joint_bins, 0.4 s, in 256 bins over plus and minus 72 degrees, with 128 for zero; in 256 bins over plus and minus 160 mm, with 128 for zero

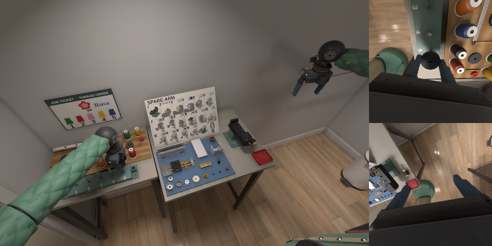R joints 86 58 -79 106 -90 98 -132, 755 -341 1189, 0 0 -100, 0 -100 0, 110. L joints 33 83 -49 108 79 -77 109, 610 619 959, 0 0 -100, 100 -7 0, 45. Torso joints 802. Base. Camera 125 361 1722, 68 -9 -73, -13 -99 0

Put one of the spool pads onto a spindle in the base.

128 128 128 128 128 128 128 255 126 125 124 124 124 134 128 95 128 128 128 128
